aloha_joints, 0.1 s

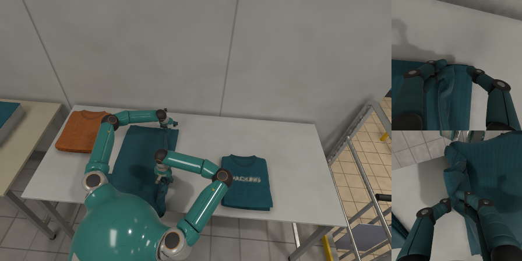R joints 129 37 -74 115 106 -89 -3, 341 41 130, 0 -1 -100, -33 94 -1, 0, tips 0 -8 146, 12 4 147, -12 4 147. L joints 125 63 -110 73 -92 50 -16, 734 312 61, 49 11 -87, 49 -85 17, 36, tips 0 27 145, 12 -26 147, -12 -26 147. Torso joints 375. Base. Camera -170 -452 1332, 57 35 -74, 56 -83 4
[2.173, 1.108, -1.919, 1.271, -1.601, 0.875, -0.281, 0.29, 0.000, 0.027, 0.145, 0.012, -0.026, 0.147, -0.012, -0.026, 0.147, 2.253, 0.641, -1.292, 2.009, 1.846, -1.545, -0.044, 0.00, 0.000, -0.008, 0.146, 0.012, 0.004, 0.147, -0.012, 0.004, 0.147, 0.375, 0.000, 0.000, 0.000]

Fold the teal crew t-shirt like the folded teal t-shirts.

[2.173, 1.108, -1.919, 1.271, -1.601, 0.875, -0.280, 0.28, 0.000, 0.027, 0.145, 0.012, -0.026, 0.147, -0.012, -0.026, 0.147, 2.244, 0.687, -1.270, 2.008, 1.857, -1.573, -0.156, 0.00, 0.000, 0.023, 0.126, 0.012, -0.020, 0.133, -0.012, -0.019, 0.133, 0.375, 0.000, 0.000, 0.000]
